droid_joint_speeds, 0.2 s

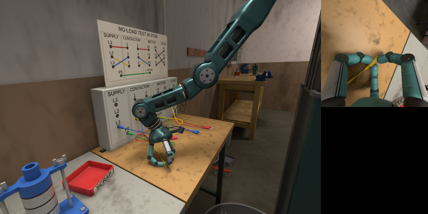R joints -36 29 42 -5 -105 -61, 320 254 5, -44 29 -85, 11 96 27, 14, tips 0 -14 136, 13 8 137, -14 8 137. Torso joints 744. Base. Camera 47 667 381, 56 -79 -27, -82 -57 -4

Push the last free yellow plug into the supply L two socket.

[0.00, -0.01, 0.03, 0.00, -0.02, 0.00, 0.94, 0.000, 0.001, -0.003, 0.009, 0.006, -0.003, 0.000, 0.000, 0.000, 0.000, 0.000, 0.000, 0.00]
